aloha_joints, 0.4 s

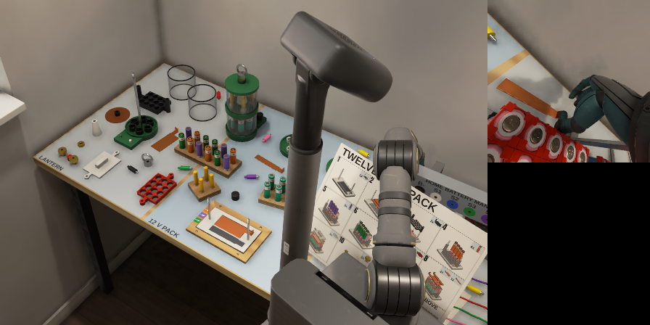R joints -42 56 -15 75 -30 25 56, 585 254 850, 0 -12 -99, 100 4 -1, 18, tips 14 18 90, 14 61 91, 5 36 62. Torso joints 566. Base. Camera -589 -249 2029, 50 52 -69, 72 -69 0
[-0.726, 0.975, -0.264, 1.302, -0.515, 0.440, 0.972, 0.22, 0.014, 0.018, 0.090, 0.014, 0.061, 0.091, 0.005, 0.036, 0.062, 0.566, 0.000, 0.000, 0.000]

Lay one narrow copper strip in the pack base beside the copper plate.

[-0.735, 1.039, -0.279, 1.291, -0.513, 0.395, 1.005, 0.22, 0.014, 0.018, 0.090, 0.014, 0.060, 0.092, 0.005, 0.037, 0.062, 0.566, 0.000, 0.000, 0.000]
